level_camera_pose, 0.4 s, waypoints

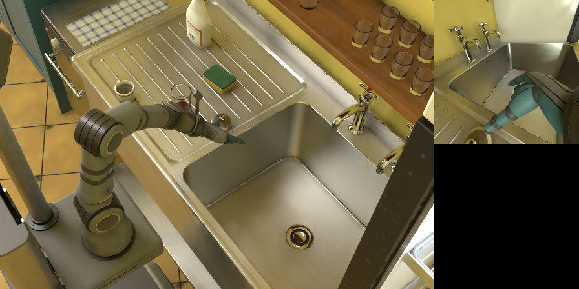R 47 1314 997, 49 64 59, 69 13 -71, 61, tips 13 -11 103, 13 89 104, 5 37 62. Camera 2275, 0 81 59, 100 -1 0
R512829499549564559569513429061t500500500i500500500m500500500

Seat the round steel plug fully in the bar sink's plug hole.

R495826509556560557572500430061i501500500
